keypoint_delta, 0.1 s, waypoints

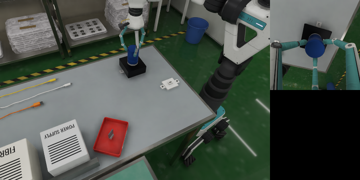R 22 600 743, 0 100 0, -23 0 97, 54, tips 0 -33 198, 29 17 200, -28 17 200. Base. Camera 729, 4 78 63, 100 -5 0

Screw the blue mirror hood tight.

R500499501502500505501500495t500501500i500500499m499501500 B500501500
